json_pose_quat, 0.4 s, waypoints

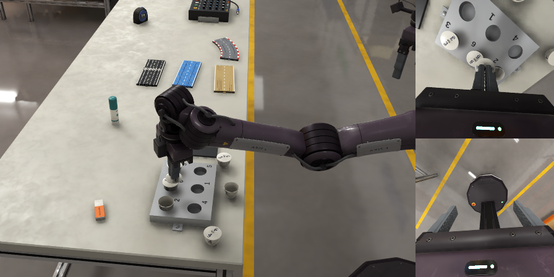R 307 9 256, 0 0 -100, 0 -100 0, 110. L 503 673 97, 8 -3 -100, -97 23 -8, 2. Camera -151 1139 797, 60 -53 -60, -64 -77 3
{"right": {"position": [0.307, 0.009, 0.256], "rotation": [0.001, 1.000, 0.000, -0.001], "gripper": 0.110}, "left": {"position": [0.503, 0.673, 0.097], "rotation": [0.022, -0.619, 0.784, -0.037], "gripper": 0.002}}

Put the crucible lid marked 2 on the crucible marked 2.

{"right": {"rotation": [0.001, 1.000, 0.000, 0.000]}, "left": {"position": [0.475, 0.714, 0.085], "rotation": [0.025, -0.612, 0.790, -0.036], "gripper": 0.000}}
